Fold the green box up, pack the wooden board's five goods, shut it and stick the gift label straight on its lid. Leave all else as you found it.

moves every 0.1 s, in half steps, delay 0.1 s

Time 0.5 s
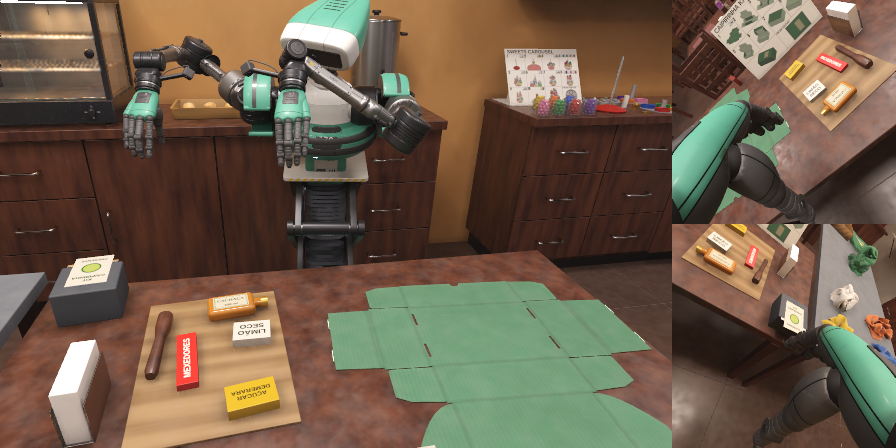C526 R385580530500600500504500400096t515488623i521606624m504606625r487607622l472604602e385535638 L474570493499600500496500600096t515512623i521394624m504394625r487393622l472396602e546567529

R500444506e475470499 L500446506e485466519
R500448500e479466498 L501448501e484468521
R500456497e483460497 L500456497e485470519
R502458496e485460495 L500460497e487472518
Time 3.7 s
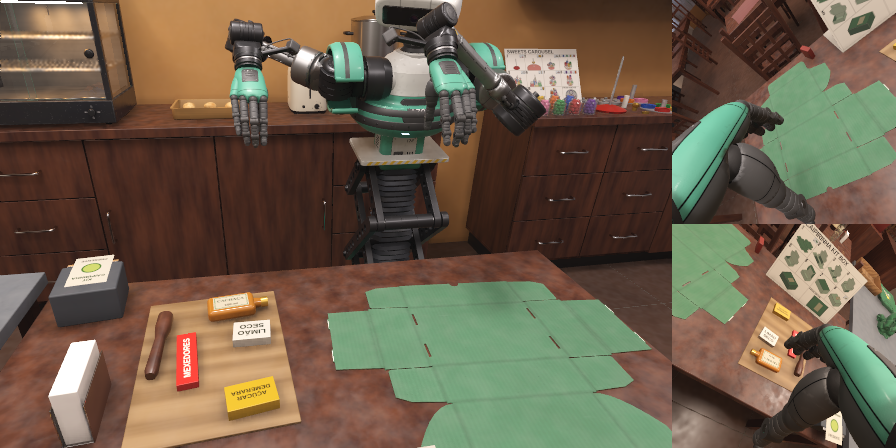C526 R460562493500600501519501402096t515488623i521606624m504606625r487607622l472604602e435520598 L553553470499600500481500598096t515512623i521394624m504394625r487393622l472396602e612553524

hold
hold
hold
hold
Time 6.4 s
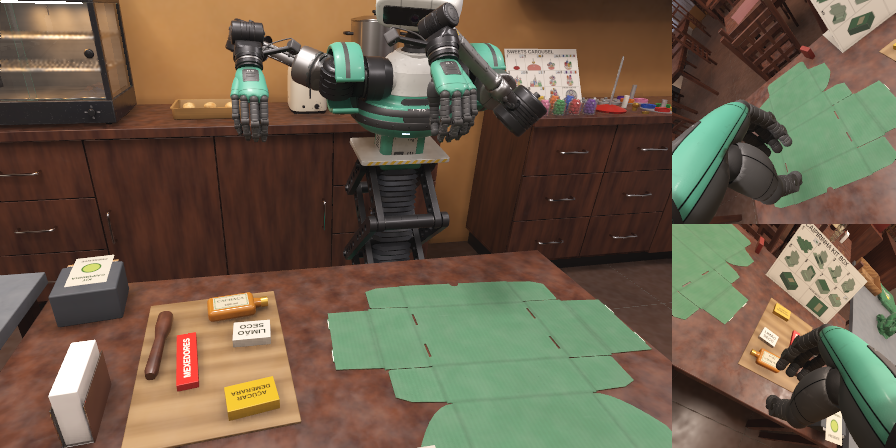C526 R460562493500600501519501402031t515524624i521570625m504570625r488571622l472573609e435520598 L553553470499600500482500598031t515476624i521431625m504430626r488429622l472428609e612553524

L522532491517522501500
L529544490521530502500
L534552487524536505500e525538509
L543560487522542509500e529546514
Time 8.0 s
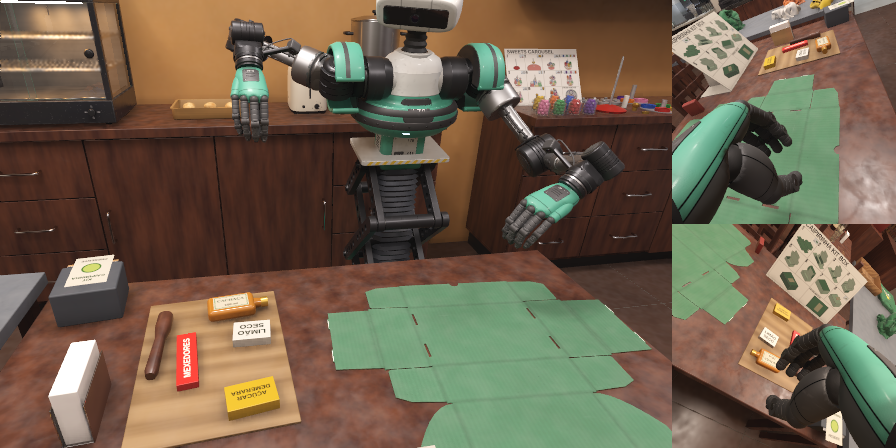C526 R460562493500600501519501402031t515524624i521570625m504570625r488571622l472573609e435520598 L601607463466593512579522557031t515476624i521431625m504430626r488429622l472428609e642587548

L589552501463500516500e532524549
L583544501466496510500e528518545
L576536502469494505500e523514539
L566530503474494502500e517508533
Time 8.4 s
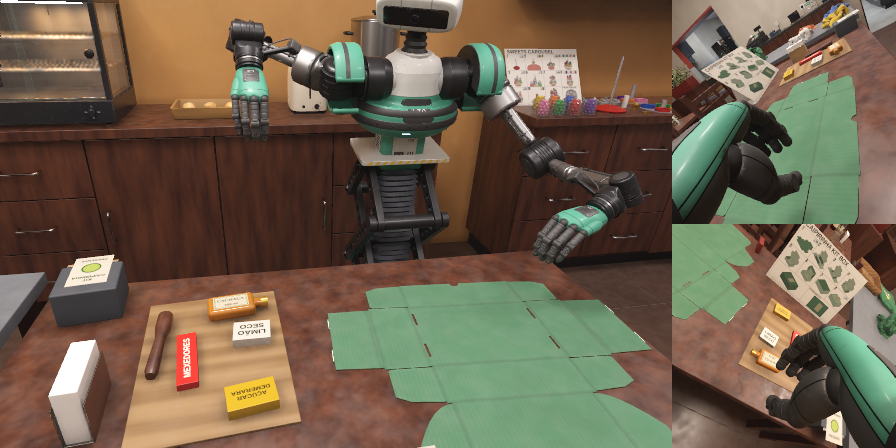C526 R460562493500600501519501402031t515524624i521570625m504570625r488571622l472573609e435520598 L619617462457589487576543549031t515476624i521431625m504430626r488429622l472428609e649592558

L551522504480494499500e513506526
L535514502486496500500e511504517
L518506502
L507504502
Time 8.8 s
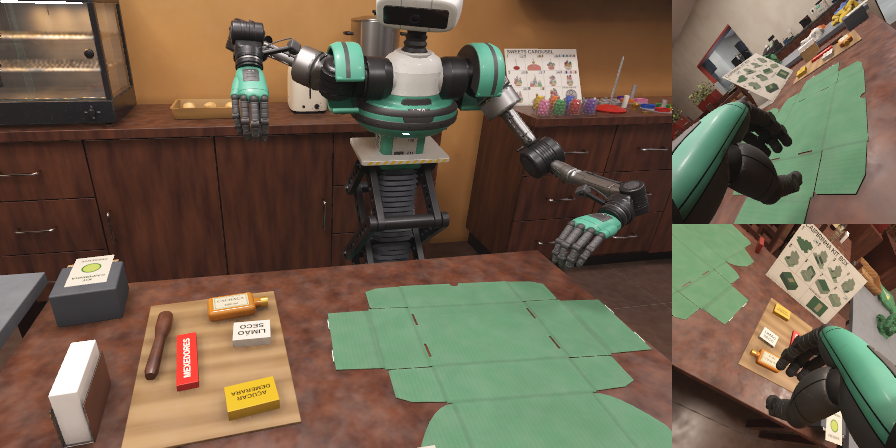C526 R460562493500600501519501402031t515524624i521570625m504570625r488571622l472573609e435520598 L629621462457587474574550545031t515476624i521431625m504430626r488429622l472428609e652594564

L500500500500500500500
hold
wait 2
R503500497500498500500
R505500490500494503500
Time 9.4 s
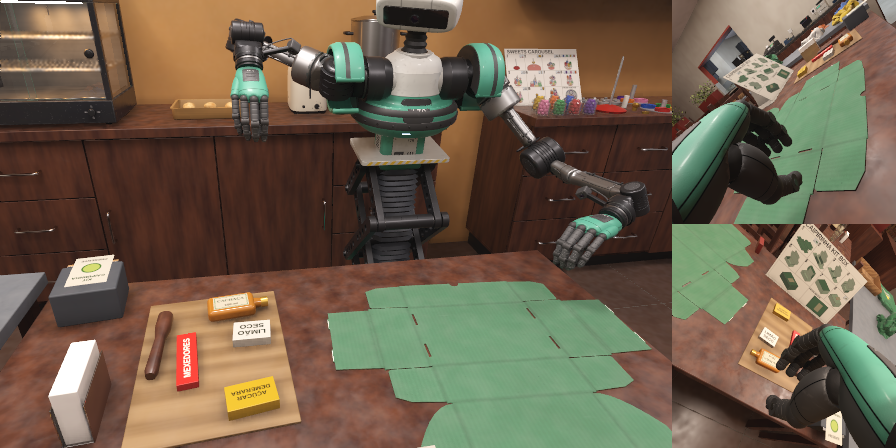C526 R460562493500600501519501402031t515524624i521570625m504570625r488571622l472573609e435520598 L629621463457587474574550545031t515476624i521431625m504430626r488429622l472428609e652594564

R510500482498488504500
R518502472498482504500
R525504463497476506500
R531506454497470506500e485512440
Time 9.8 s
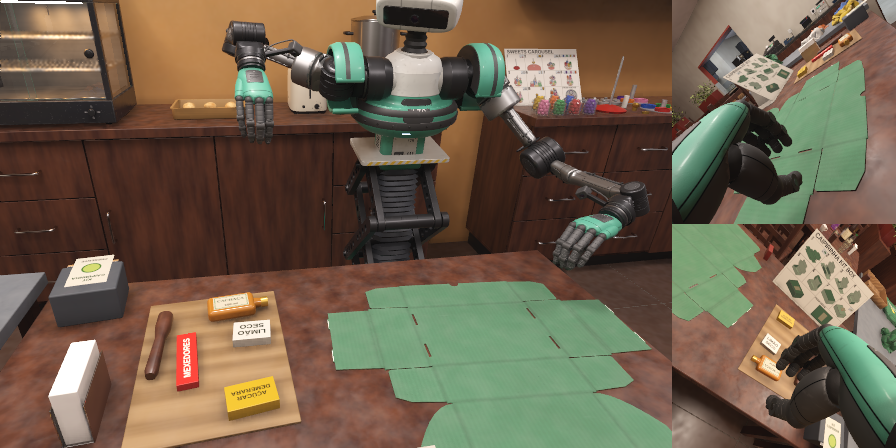C526 R463562488497600500528501404031t515524624i521570625m504570625r488571622l472573609e434521593 L629621463457587474574550545031t515476624i521431625m504430626r488429622l472428609e652594564

R536508447496466507500
R544512442494464505500
R553516439493460504500
R557522438493458501500e494548412
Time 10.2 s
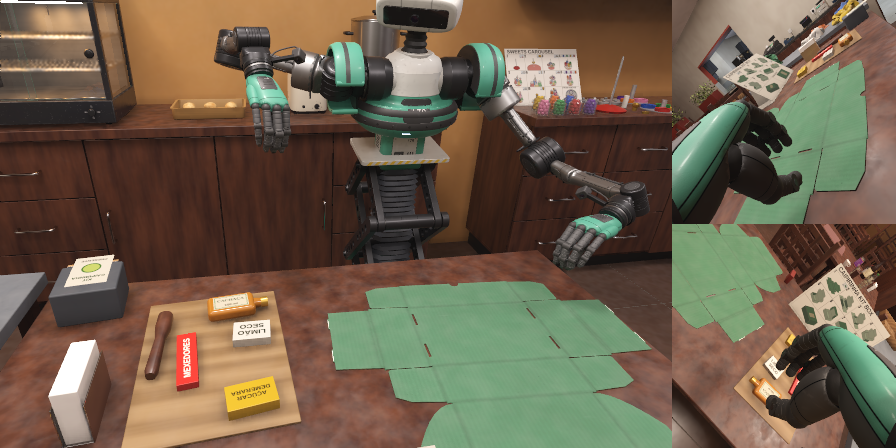C526 R471564477494600496551500414031t515524624i521570625m504570625r488571622l472573609e430526579 L629621463457587474574550545031t515476624i521431625m504430626r488429622l472428609e652594564

R561528437490458498500e501552414
R566534435489458494500e508564413
R568538438489460491500e515576417
R568546441489462488500e522582424
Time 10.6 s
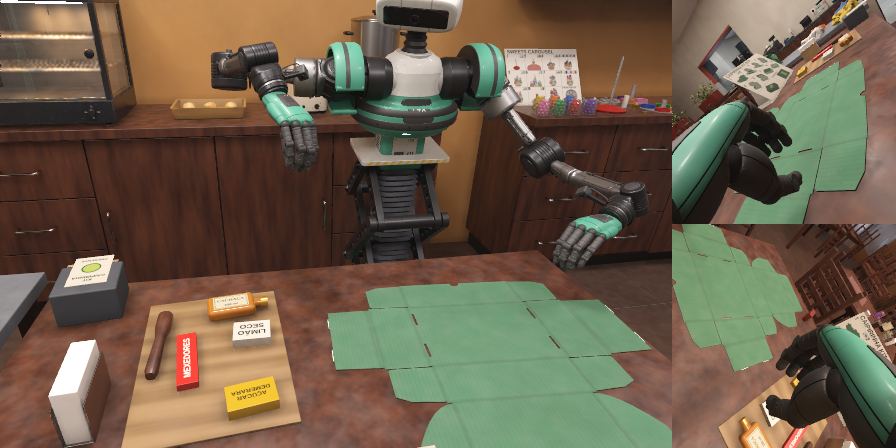C526 R484570464498599489574494433031t515524624i521570625m504570625r488571622l472573609e430538560 L629621463457587474574550545031t515476624i521431625m504430626r488429622l472428609e652594564

R567554448489464486500e530592433
R564560454489468483500e539598442
R561568459491472481500e544600456
R559574466492476480500e551600463
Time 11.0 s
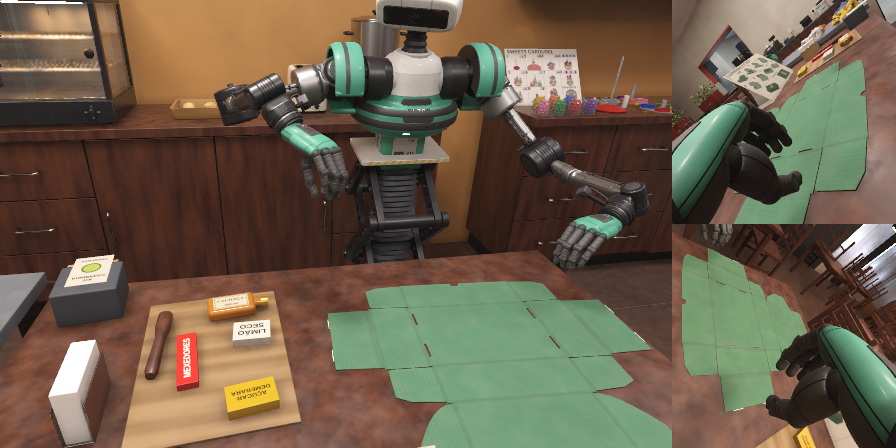C526 R498582453512598483587481454031t515524624i521570625m504570625r488571622l472573609e437556545 L629621463457587474574550545031t515476624i521431625m504430626r488429622l472428609e652594564

R555578473494480479500e554598476
R550582483495484477500e557594488
R546582490496488479500e558586498
R543582496498492480500e556578505
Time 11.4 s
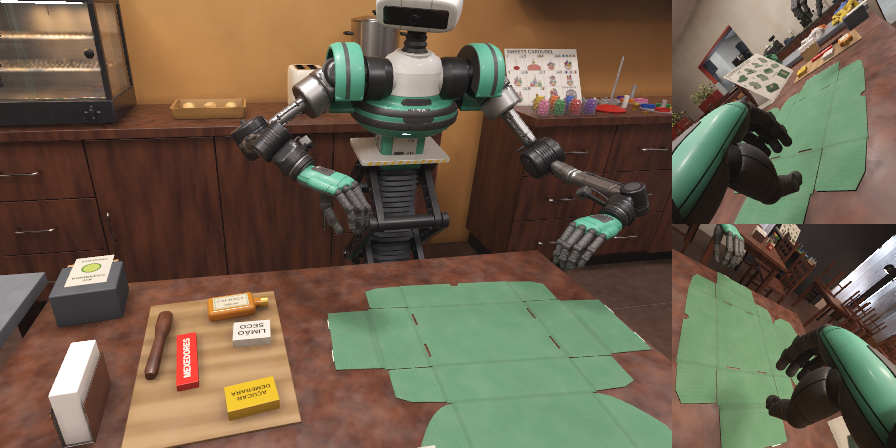C526 R510598448530594482588466468031t515524624i521570625m504570625r488571622l472573609e448576539 L629621462457587474574550545031t515476624i521431625m504430626r488429622l472428609e652594564

R540578501498494483500e554568507
R535572505499494484500e549558511
R529562508500496486500e545548513
R525552509500498489500e536538512
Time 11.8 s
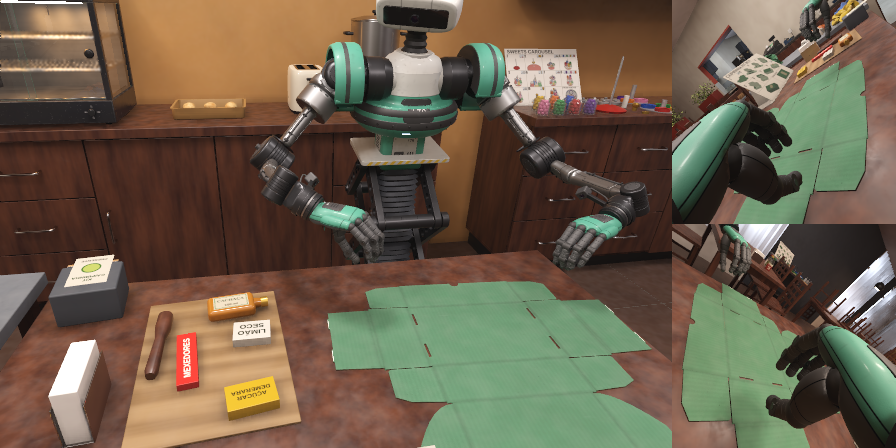C526 R519613449542589483585455472031t515524624i521570625m504570625r488571622l472573609e459591541 L629621463457587474574550545031t515476624i521431625m504430626r488429622l472428609e652594564

R520540509500500492500e528528512
R513526507500500494500e518518508
R506514503
hold
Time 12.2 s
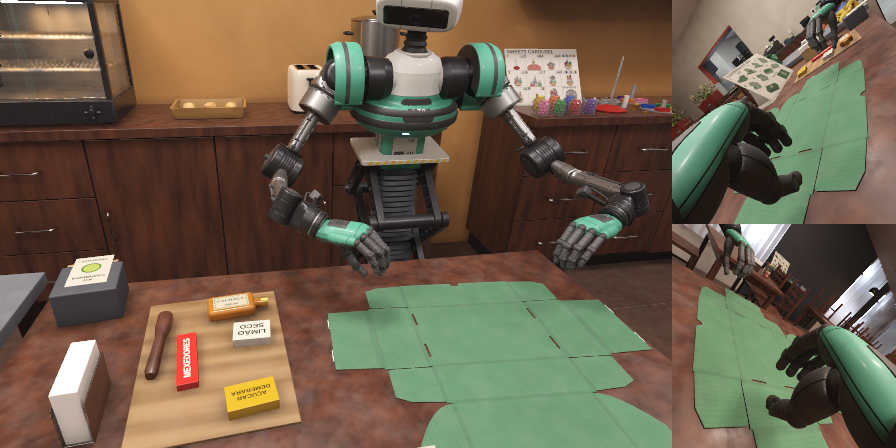C526 R522621450547587484582450473031t515524624i521570625m504570625r488571622l472573609e465597543 L629621463457587474574550545031t515476624i521431625m504430626r488429622l472428609e652593564

hold
hold
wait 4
R500534511 L489534505
R499566517 L478564512500498500500
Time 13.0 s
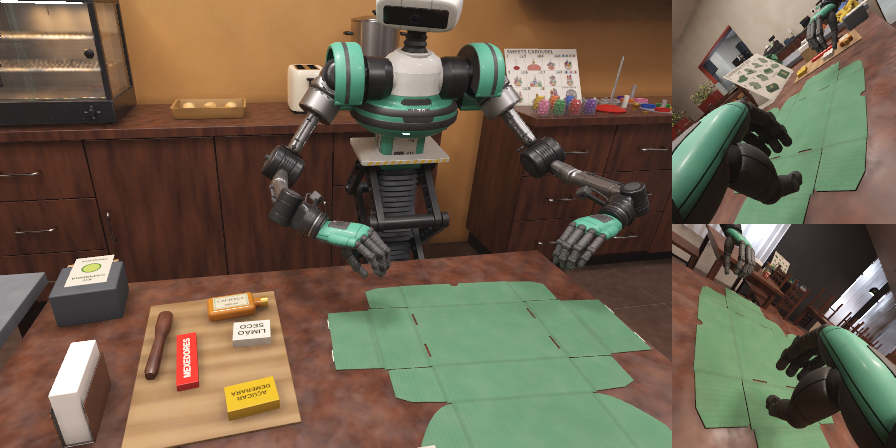C526 R523621450547587484582450473031t515524624i521570625m504570625r488571622l472573609e466597543 L629621463457587474574550545031t515476624i521431625m504430626r488429622l472428609e652594564

R499572517501500499500 L478570512
R500548508 L489550505
R500536503 L496538501
R500530500 L499530501
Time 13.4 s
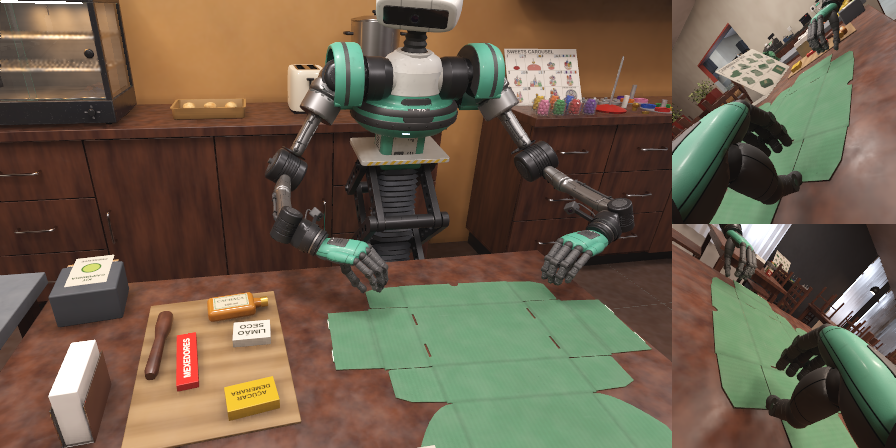C526 R523632453548586484582450472031t515524624i521570625m504570625r488571622l472573609e468601546 L626632464457587474574550546031t515476624i521430625m504430626r488429622l472428609e648597566

R500518500 L499516501
L500506500
hold
R500500500
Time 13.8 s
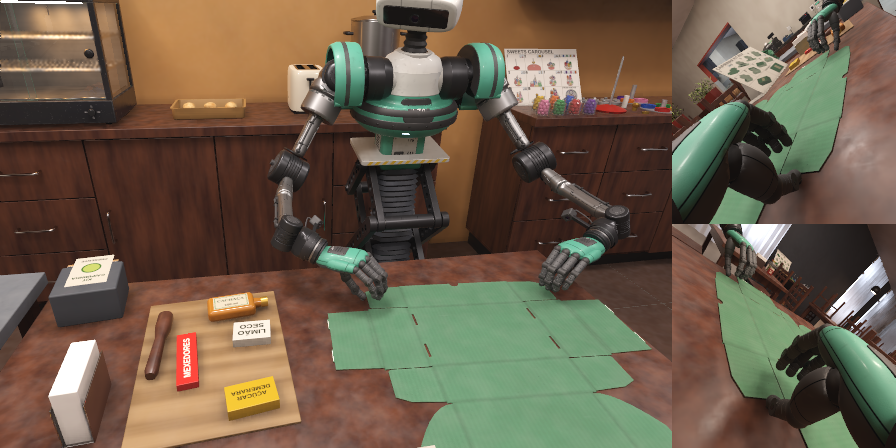C526 R523637453548586484582450473031t515524624i521570625m504570625r488571622l472573609e469601546 L625637464457587474573550546029t515474624i521430625m504430626r488429622l472428609e647598565

Lt500503501
hold
L499504501t499504501
R499502499
hold
Lt500505501
hold
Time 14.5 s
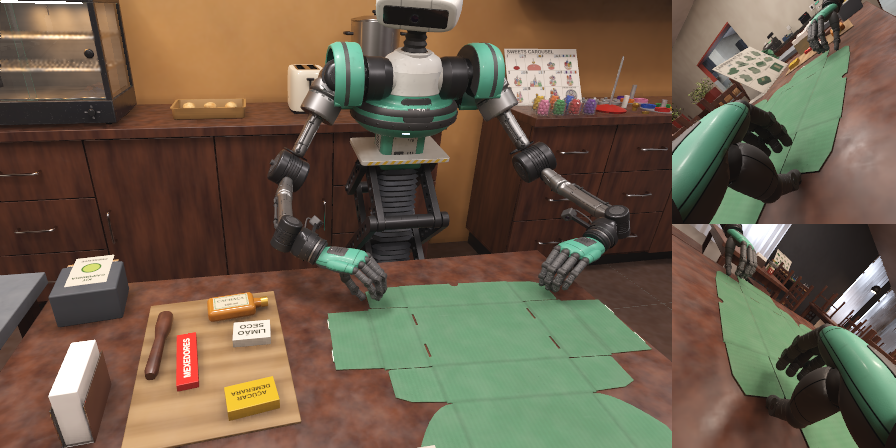C526 R522638453548586484582450472031t515524624i521570625m504570625r488571622l472573609e469601546 L625637464458587474574550546029t515474624i521430625m504430626r488429622l472428609e647598565

hold
R500502500 Lt500506501
R500504500
Lt500506500
Lt500507500
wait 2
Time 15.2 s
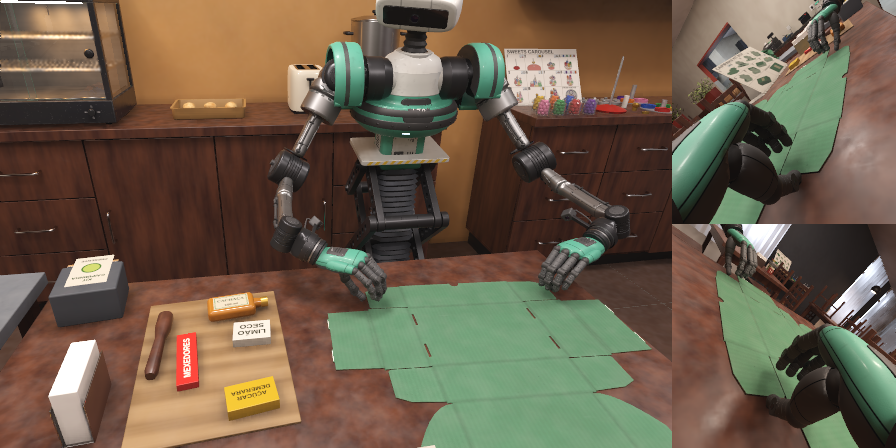C526 R522638453548586484582450472031t515524624i521570625m504570625r488571622l472573609e469601546 L625637464458587474574550546030t515475624i521430625m504430626r488429622l472428609e647598565

R508502500t500499500 L492504500t500507501
R517502501 L486504500
R523502501t500498500 L480506499
R520498501 L479506498t501504501
R514490500 L482496498
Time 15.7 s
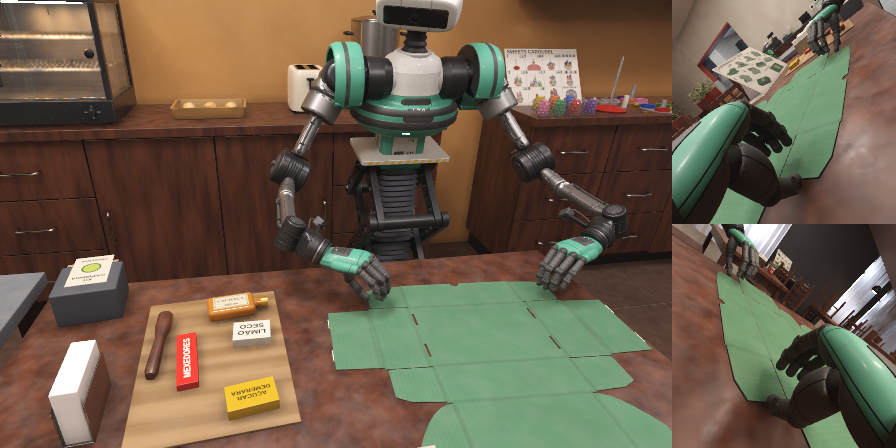C526 R525638453548587484582450473031t515524624i521570625m504570625r488571622l472573609e470602546 L623636464458587473574550546033t514478624i521430625m504430626r488429622l472428609e647598565

R511478500 L483484499t503501501
R511462500t503504500 L484468498t505497501
R516450502t504507500 L484452498t506493501
R524446505t505509500 L477446499t506489500
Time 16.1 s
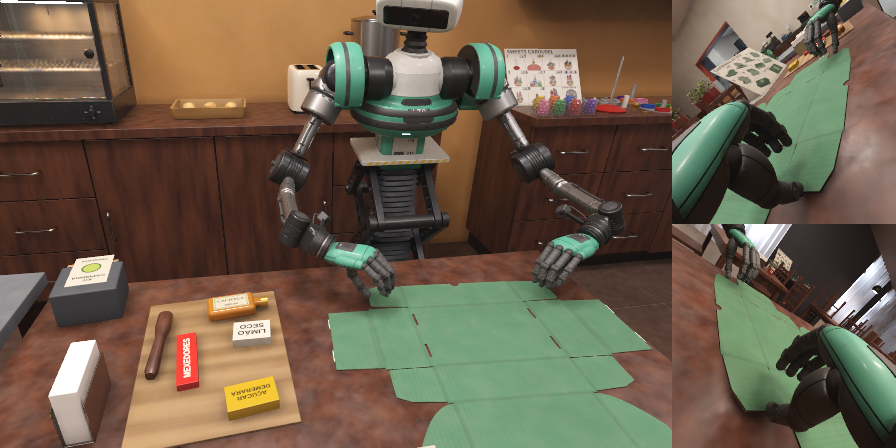C526 R527634453547587484582450472038t512517625i521570625m504570625r488571622l472573609e469601546 L621633464458587474574549546042t512488625i521430625m504430626r488429622l472428609e647599566

R530450505t505511499 L472450499t506486499
R523470504t506513499 L475468499t507483499
R513490502t507514499 Lt508481498
Rt507513498 Lt508481497
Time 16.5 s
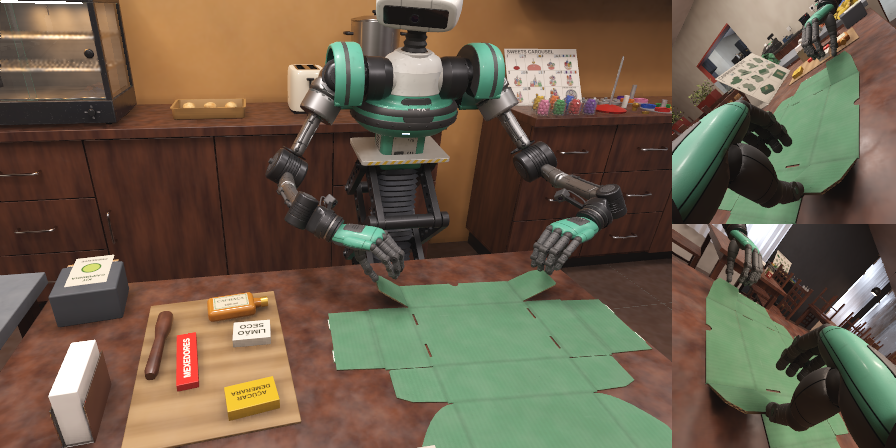C526 R531624454547587484582451473037t512518625i521570625m504570625r488571622l472573609e468600546 L618623464459587473574549546041t512487625i521430625m504430626r488429622l472428609e649598567

Rt507513498 Lt508480497
Rt507512498 Lt508481497
Lt508482497
Rt506507499 Lt508483497
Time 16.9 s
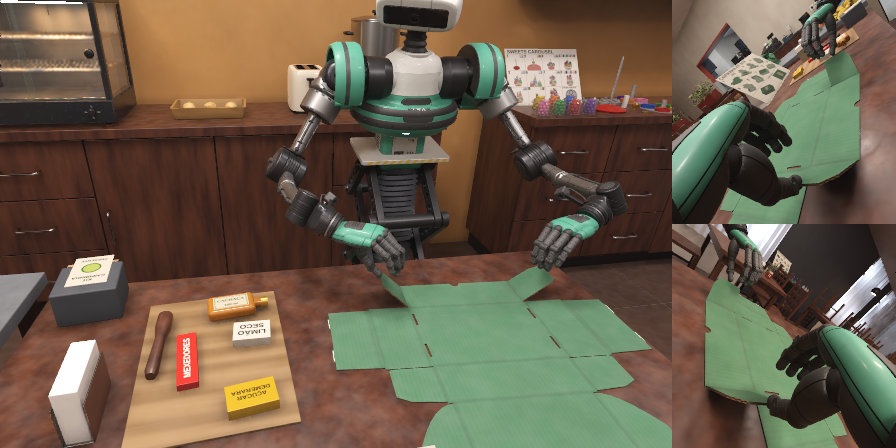C526 R530623454547587484582451473029t514526624i521570625m504570625r488571622l472573609e468600546 L618623464459587474574549546034t514479625i521430625m504430626r488429622l472428609e649597567

Lt507485497
Rt505502500
Rt505500501 Lt505491498
Rt505499501 L487516495t504497500
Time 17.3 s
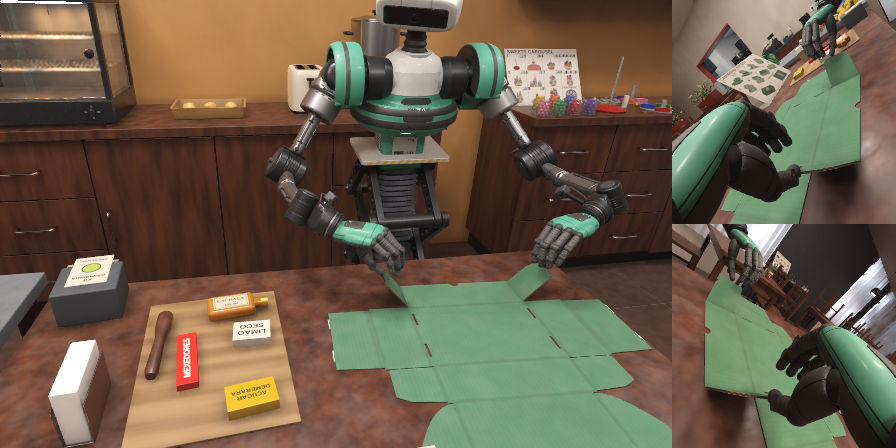C526 R531623454547587484582450473025t516530623i521570625m504570625r488571622l472573609e468600546 L618622464459587473574549546022t518467622i521430625m504430626r488429622l472428609e649597567

Rt505498501 Lt501504502
Rt505498501 Lt499511504
Rt505498501 Lt497516505
Lt496519506
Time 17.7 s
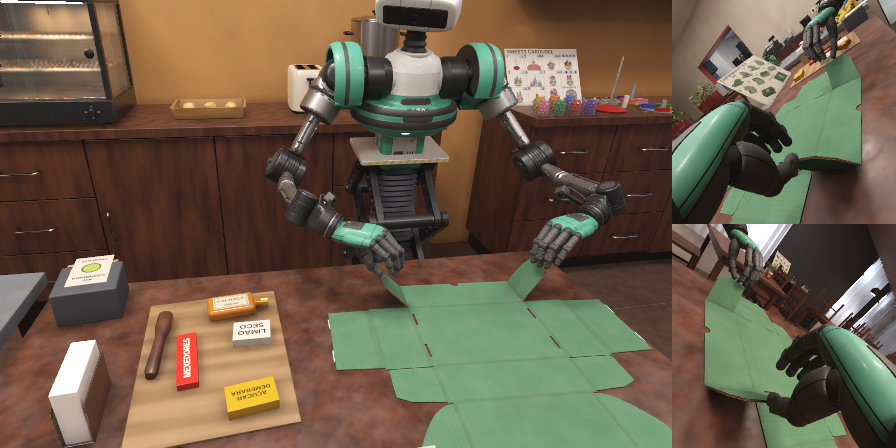C526 R530623454547587484582450473028t515527624i521570625m504570625r488571622l472573609e468600545 L617622464458587474574550546013t521458619i521430625m504430626r488429622l472428609e649598566

Rt506501500 Lt495521506
Lt496519504
Lt499510501
R486512497499498490500t507498499i500506500m500506500r500506500l500506500 L511512498495500510500t503506500i500494501m500494500r500495500l500494500
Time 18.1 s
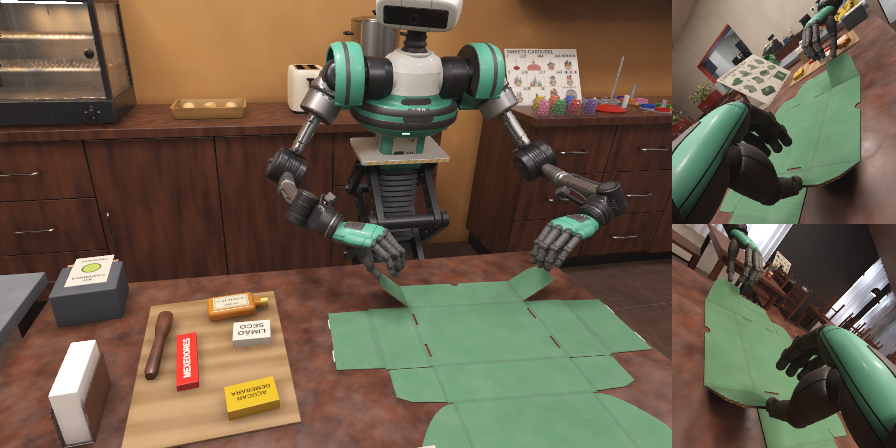C526 R531623454547587484582450473034t514521625i521570625m504570625r488571622l472573609e468600545 L617623464458587474574549546039t512485625i521430625m504430626r488429622l472428609e649598567

R455518493494498479500t507498499i500507500m500507500r500507500 L545514501488500519500t505501500i500493501m500493500r500493500l500493500
R449536490492500477500t504497499r500505500 L554534502487500521500t504501499i500493500m500493500l500493500
R469560493496502487500t497492500i500508500m500508500r500507500l500507500 L531558501493500513500t501501499i500491500m500491500r500491500l500492500
R513556499t495492500m500507500r500507500l500507500 L486556497t500500499
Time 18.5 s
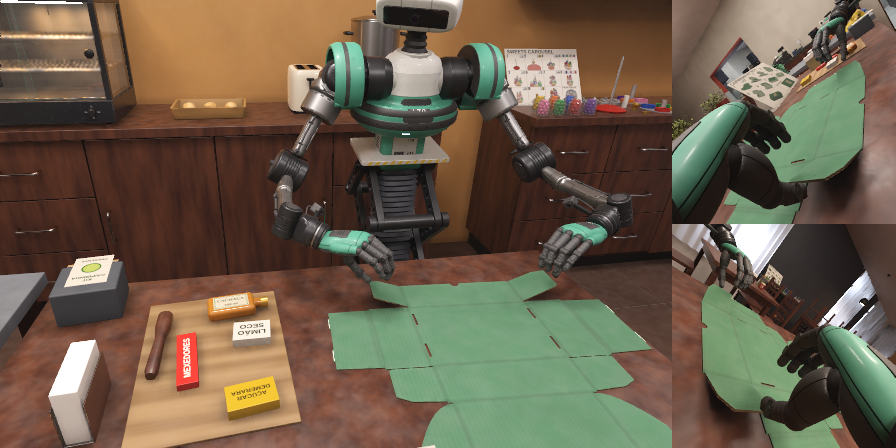C526 R524627453556581482577441475042t521519624i521576625m504576625r488577622l472578609e469602546 L624626463450581469569559542051t515490625i521424626m504424626r488423622l472421610e647598566

R555528506501500499500 L444528493
R568490508500500503500t497497500i500502500 L432490492502500496500
R555460506503500509500 L446460496504500493500e504502510
R547448506502500511500 L455448496506500489500
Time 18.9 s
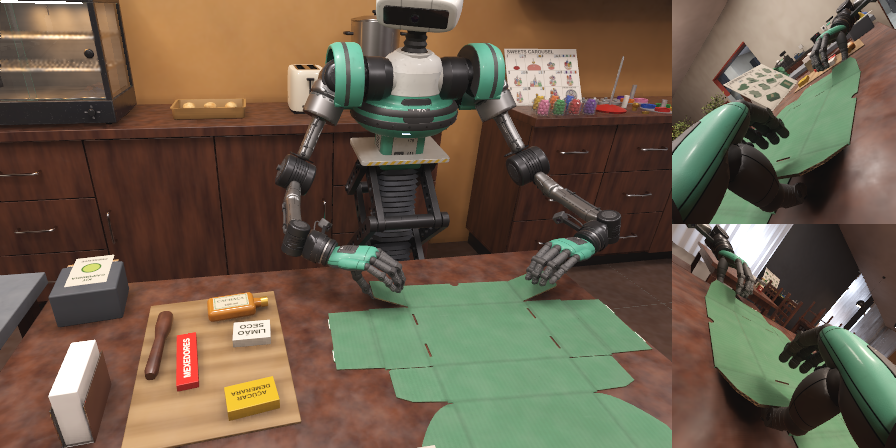C526 R532634453557580482576440475057t516511624i521582625m504583625r488583622l472585609e474604547 L616633462449580469568560542058t516490624i521417626m504417626r488417622l472415610e643601565

R551452504504500513500t500501500i500499500r500499500e489488486 L448452494506500489500t500498501m500501500r500501500l500499500
R558466506505500511500t500503500r500495500l500495500e496490484 L442466494505500490500t500496500i500501499r500505500l500505500
R556480505504500507500t501508500i500496500m500499500r500494500l500494500 L445480494504500493500t500491500i500503500m500502500r500506500
R551496507501500504500t501512499i500495500m500498500 L449496496504500496500t501487499i500505500m500503499
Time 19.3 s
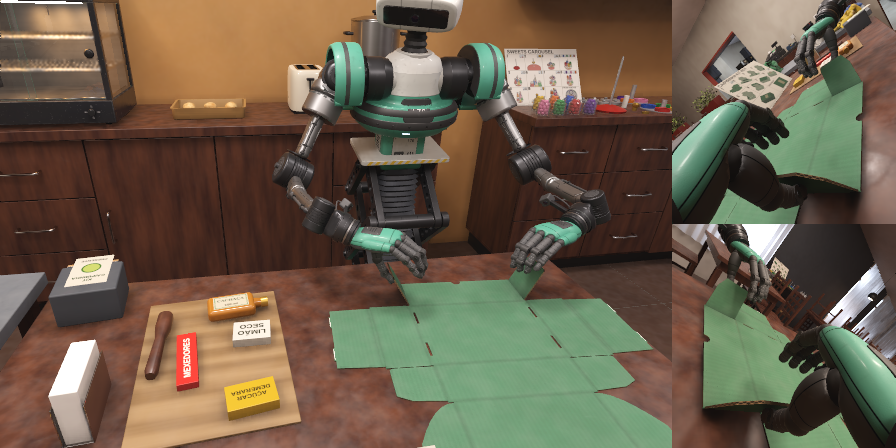C526 R542625454549585484581448473058t514510624i521582625m504583625r488582622l472584609e472602544 L606624461456585472573552545058t515490625i521417626m504418626r488418622l472415610e644600565

R545508510t501512499i500495500m500497500 L455506499i500504500
R541518511t501504500i500499500m500499500 L458518502t501496500i500501500m500501500
R536528510500500500500 L460528502t501495499i500503499m500504500r500504500l500505500
R535534508t501504500i500497500m500496500r500495500l500496500 L462534500t501495499i500504499m500504500r500505500
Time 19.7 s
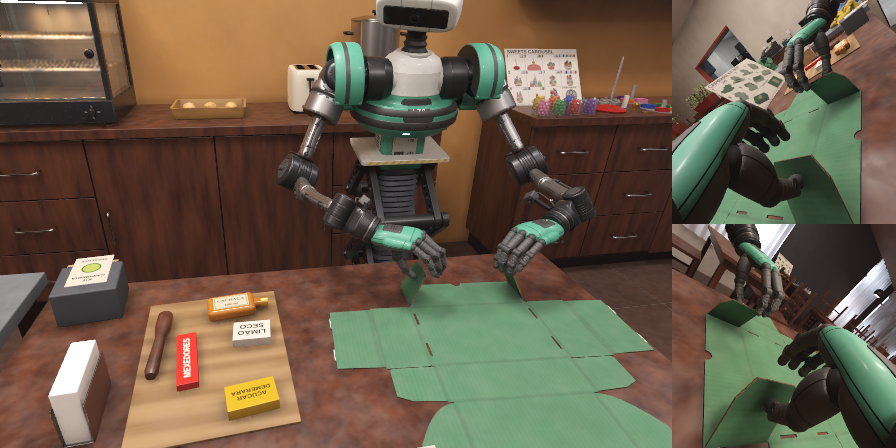C526 R552626456548586484582450473044t515520624i521577625m504581625r488578622l472579609e476603543 L596625460457587474574550546044t515480624i521422625m504420625r488422622l472420610e641601564

R535536505t501505500i500496500 L465536498t501493499i500505500m500505500
R531536504t501507499i500495500m500495500l500496500 L470536498t501493499i500505500m500504500r500503500l500503500
R521532502t501508499i500495500m500496500r500497500l500496500 L480532499t500493499i500505500m500504500r500503500l500503500
R510522502t500508499i500494500m500495500r500497500 L492522500t500494499i500505499m500504499
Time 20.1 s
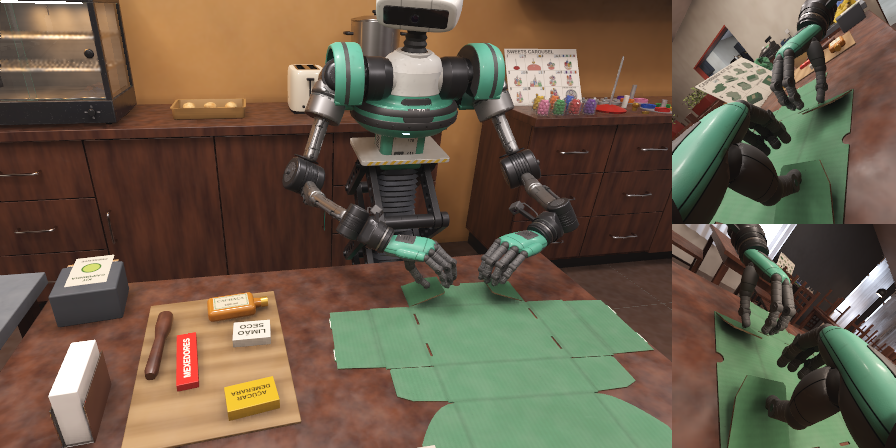C526 R559633457548587485582450473037t515524624i521574625m504577625r488573622l472575609e480605544 L589632460457586474574550546033t516474623i521427625m504425625r488427622l472425610e637603564

Rt500506499i500495499m500496500r500498500 L497510500t500495500i500504500m500504500r500501500
R492486500500494500500i500496500m500496500 L508486500499506499500t500498500m500503500
R477460499500486500500t499491502i500503501m500499501r500501500l501501500 L523460504499516499500t500499500i500502500m500502500
R463448496500476500500t499484502i500507501m500503500r500505500l501505500 L538448505500524500500t500501501i500501500l501499500
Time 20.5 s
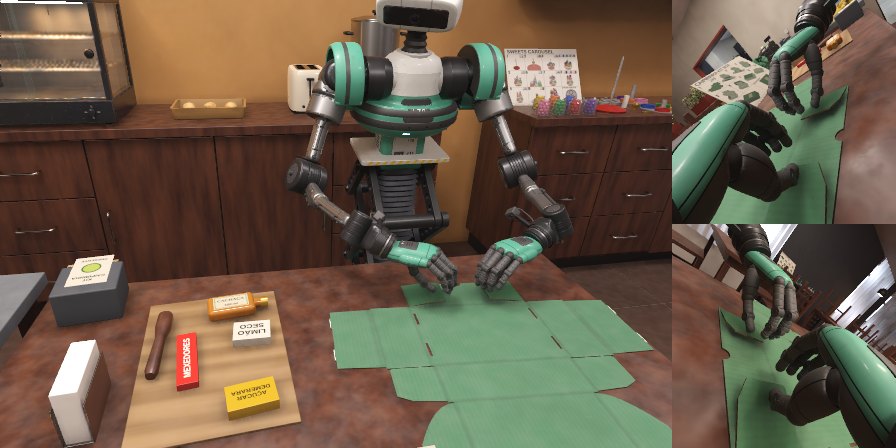C526 R559635458548587485583450474023t516532622i521567625m504572625r488571622l472572609e481605544 L588634460457587474574550544021t516467622i521432625m504430625r488429622l472427610e636603563

R455450496500466500500t499486502i500504500m500501500r500501500l501500500 L547450506501532499500t500505501i500499500l501500500
R449462496501464507500t500489501i500504500m500503500r500504500l500504500 L552464506503536494500t499513502i500493501m500495501r500496500l500496500
R449478496502464514500t500501500i500499500m500500501r500499500l499500500 L551480507505536487500t499510502i500495501m500497501r500498500l500500499
R458496499501470524500t500508500i500495500m500495500r500494500l500496500 L541498508506530478500t500503501i500501501m500501501r500505500l500505500
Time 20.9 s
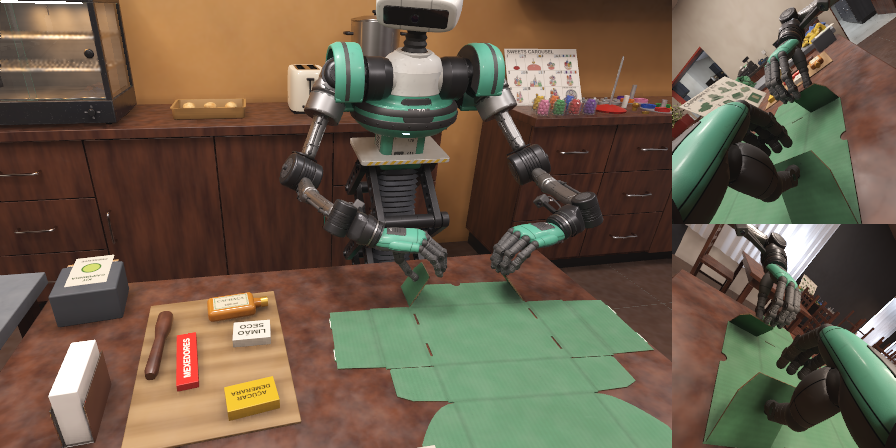C526 R551625457548587495587451492041t515517625i521573625m504573625r488573622l473575609e478599536 L597624462454587484583549528026t516472623i521431625m504430625r488428622l473426610e640596556

R472508499501478530500t500508500m500495500r500494500l500496500 L530508505507522469500t500494500i500504500m500502500r500508500l500507500
R480516499499484537500t500506500i500495500m500494500r500494500l500495500 L518514505507516463500t500496500i500503500m500503500r500502500l500502500
R486518500499488537500t500506500i500495500m500495500r500494500l500495500 L514518503507512463500t500495500i500506500m500506500r500504500l500505500
R492514500498492530500t500506500i500495500m500495500r500494500l500495500 L508514503505508470500t500496500i500506500r500506500l500505500
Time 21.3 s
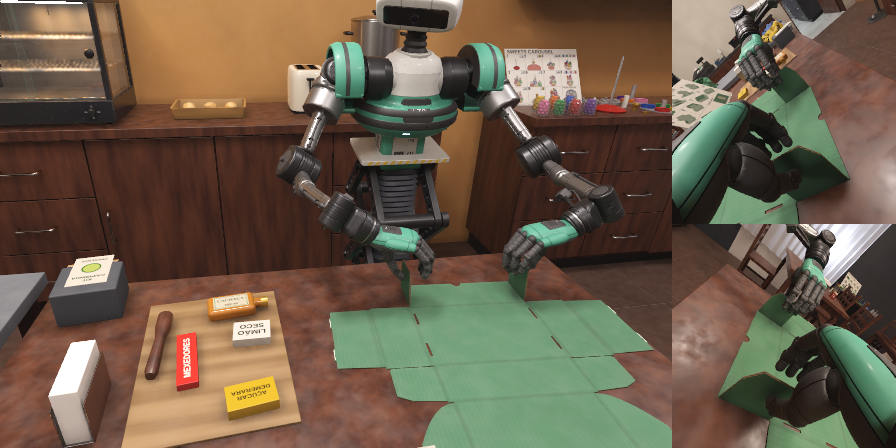C526 R544626457533594502594467506031t515523625i521568625m504569625r488569622l473572609e478593528 L604625463467594494593534516028t515474624i521431626m504430625r488433622l472431609e642588549

R496508501t500506500i500495500m500494500r500494500l500495500 L504508502t500496500i500506500m500506500r500506500
Rt500505500i500495500m500494500r500494500l500495500 Lt500496500i500507500m500506500r500506500l500505500
Rt500506500i500495500m500494500r500494500l500494500 Lt500496500i500506500m500506500r500506500l500506500
Rt500506500i500494500m500494500r500494500l500494500 Lt500496500i500507500m500506500r500506500
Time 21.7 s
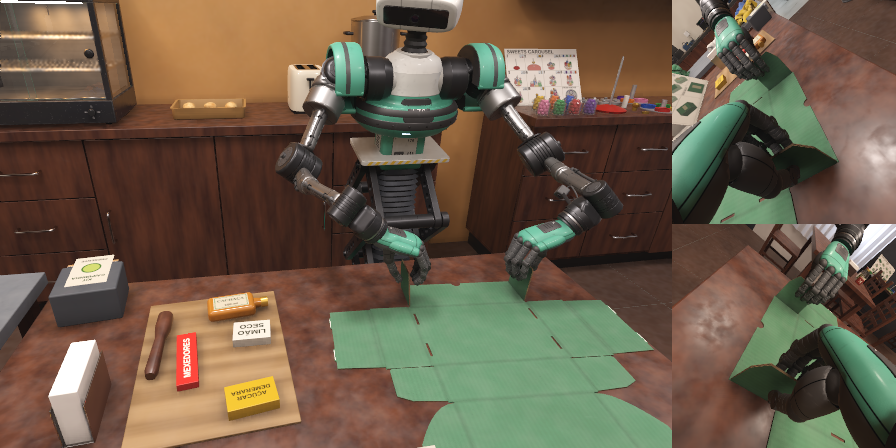C526 R541629457517598502598483511016t515531625i521562626m504562626r488561622l472565609e478590526 L606628464483598498598517512016t515469624i521438626m504437626r488439622l472437609e642586547

Rt500506500i500494500m500494500r500494500l500494500 Lt500495500i500507500m500506500r500506500l500506500
Rt500506500i500494500m500494500r500494500l500494500 L500498500500502500500t500495500i500507500m500506500r500506500l500506500
Rt500506500i500494500m500494500l500494500 Lt500495499m500506499
Rt500503499i500498499m500499499r500498499l500493500 Lt500496500
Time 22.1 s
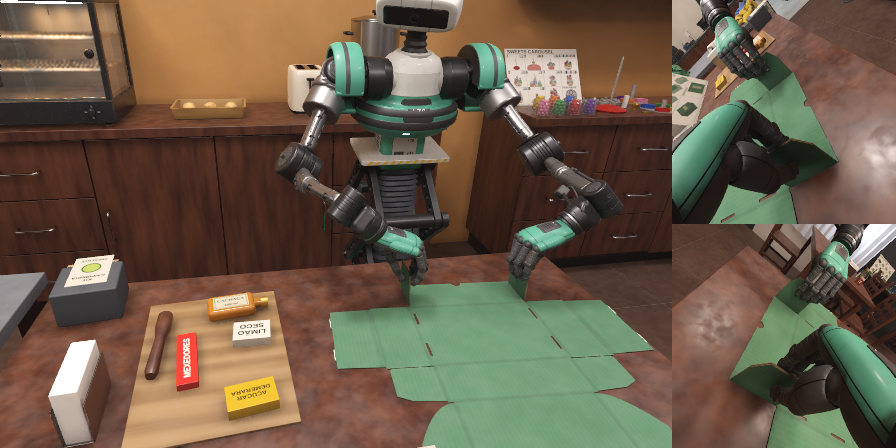C526 R541629457517598502598483511003t515537625i521555626m504554626r487554622l472558609e478590526 L606628464483598498598518512004t515464625i521446626m504445626r487446622l472444610e642586547

Rt501507497i500498498m500499498r500497499 Lt500495498i500504498m500500499r500502499l501505500
Rt501511495i500497498m500499498 Lt501490497i500506498m500500499r500503499
Rt501513495i500496498m500497499 Lt501487495i499507497m500501499
R501498501r501496498 Lm500502499
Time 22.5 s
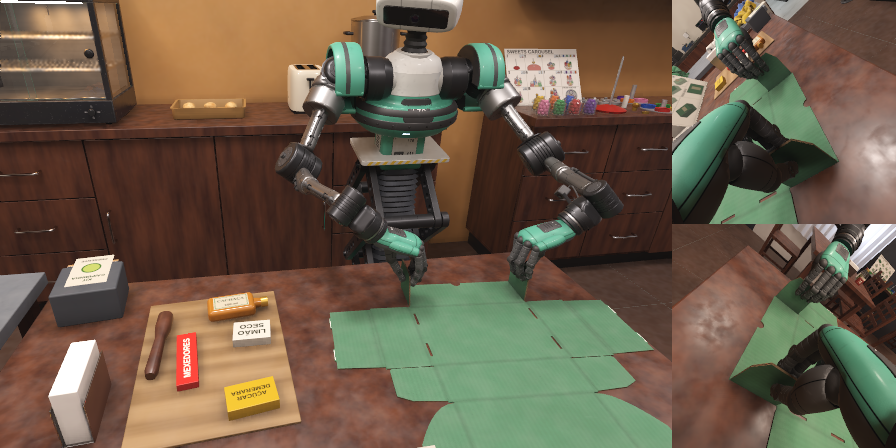C526 R541629457517598502598483511000t515538624i521553625m504553625r487553622l472551610e478590526 L606628464483598498598517511000t515463625i521449626m504447625r487448622l472449610e642586546

R503498503t501511496i499495498 Li499507497m500503499r501503499
Lr501504498
hold
Ri500496499r501497499 Lm500502499
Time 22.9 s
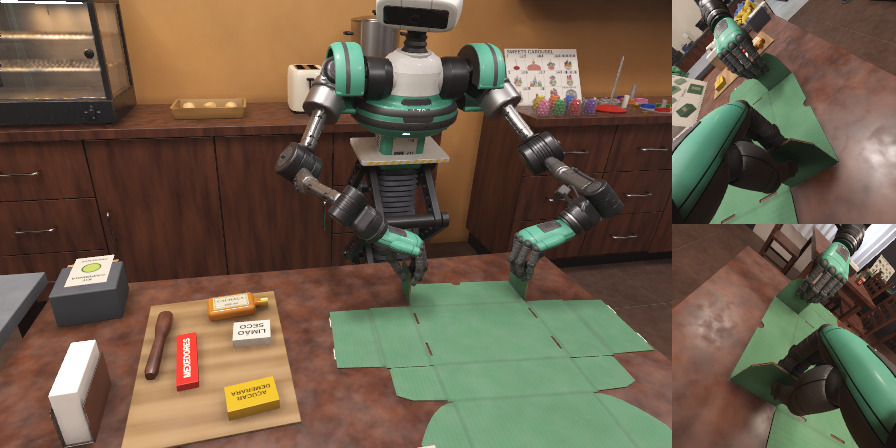C526 R542629457517598502598483511000t515539624i521553625m504553625r487552622l472551609e478591526 L606628464483598498598517511000t515463624i521449625m504448625r487448622l473450610e642586546

hold
R500498506 L498500507
R496498531 L495500532
R493500556500500500500 L494500558
R492498571 L492500573e542532565
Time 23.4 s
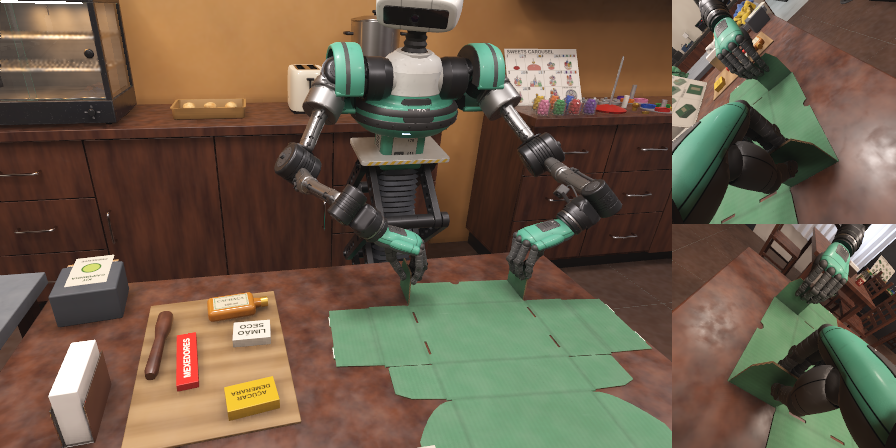C526 R542629459517598502598483511000t515539624i521553625m504553625r488553622l472551609e476591528 L605628466483598498598517511000t515463624i521449625m504448624r487448622l473451610e643587549

R492498573 L491498575
R494500572 L492500573
R492500571 L492500571501498501500
R494500569 L492500571
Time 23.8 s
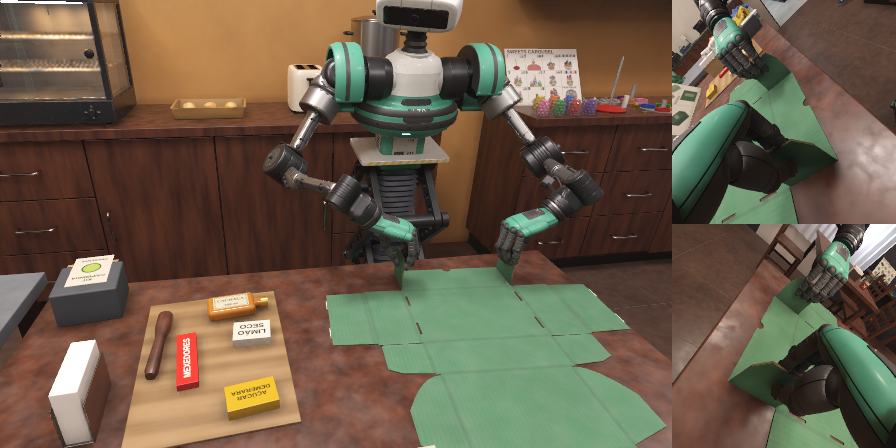C526 R540629472517598502598483511000t515539624i521553625m504553625r488553622l472551609e467595538 L604628479483599497598517511000t515463624i521449625m504448624r487448622l473451610e651593562

R492500571501498501500 L492500573
R492500571 L492500573
R492500571e458488545 L492500571
R492500571 L492500571
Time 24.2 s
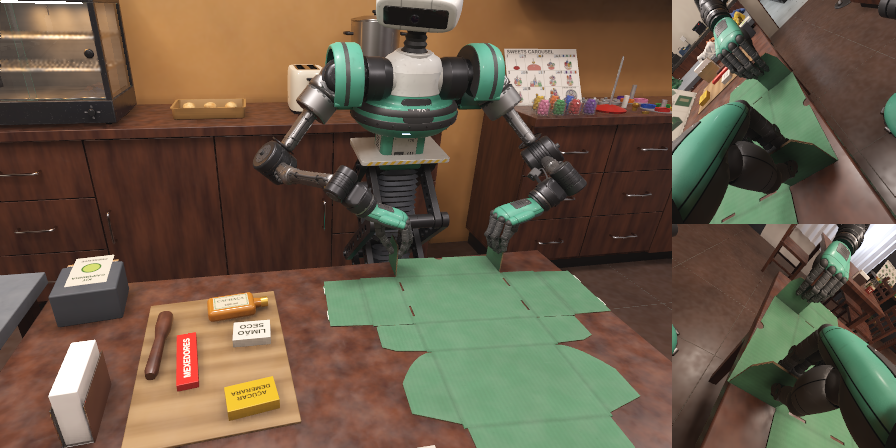C526 R538629489517599502598483512000t515539624i521553625m504553625r488553622l472551609e459596548 L602628496483599497598517512000t515463624i521450625m504448624r487448622l473451610e657596575

R492500571m500497498r500496498 L492498571
R494500572 L494498572
R494500572 L494500572
R492500571 L494500572
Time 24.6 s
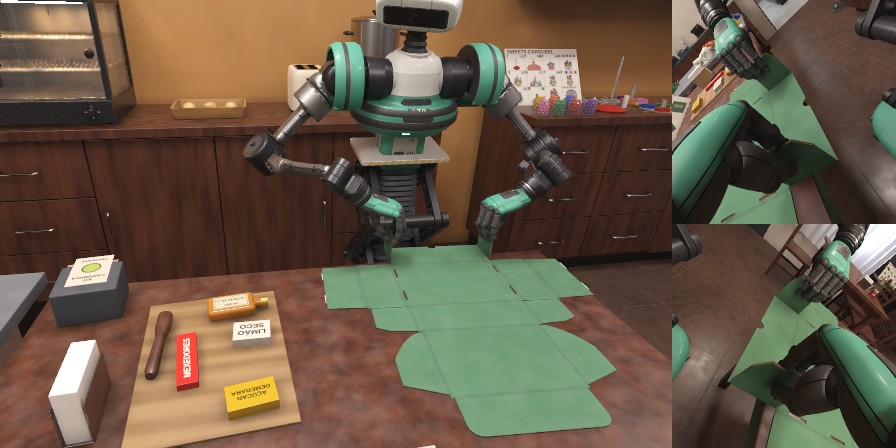C526 R537629503517599502598483512000t515539624i521552625m504553625r487553622l472551609e450592558 L601628510483599497598517512000t515463624i521450625m504448624r487448622l473451610e662594588

R492502571 L492500571
R494502569 L491500572
R494500563 L492500565i500506498r500502499
R496500539500498500500 L496498539
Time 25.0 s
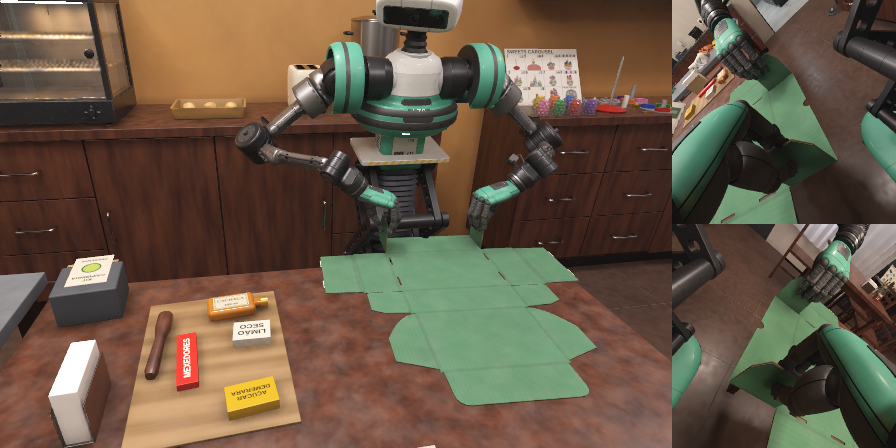C526 R535629518517598502598483512000t515539624i521552625m504553625r487553622l472551609e443587568 L599628525483599497598517512000t515463624i521450625m504448624r487449622l473451610e667590601

Rt501508498i500498499m500498499r501497499 Lt501492498i500504499
R500504500t500502500i500499500m500499500r500499500 L500504500t500498500i499501500m500501500r500501500
R500506497t500499500i500501500m500501500r500501500l500501500 L500506500t500501500i499500500m500499500r501500500l500499500
R500506500t500499500i500501500m500502500r500502500l500502500 L500504500t500501500i500498500m500498500r500499500l500498500
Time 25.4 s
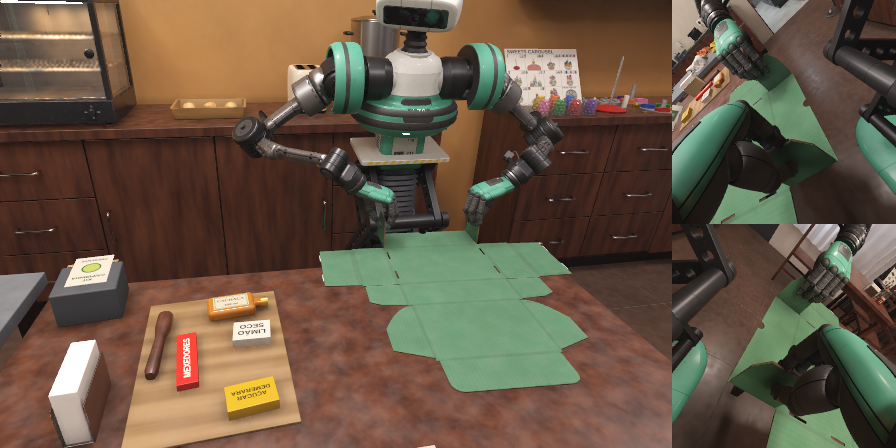C526 R535629523517598502598483513000t515538624i521553625m503553625r487553622l472551609e441584571 L598628530483599498598517512000t515464625i521449626m504448625r487448622l473451610e668587605

Rt500498500i500502500m500502500r500503500l500503500 Lt500501500i500495501m500497500r500498500l500497500
Rt500498500i500503500m500503500r500503500l500503500 Lt500502499i500496500m500497500r500497500l500497500
Rt500494500i500507500m500507500r500508500l500506500 L500500500t500505499i500489499m500493500r500492500l500493500
Rt500489500i500512500m500512500r500513500l500514500 Lt500512499i500481498m500488500r500487500l500484500
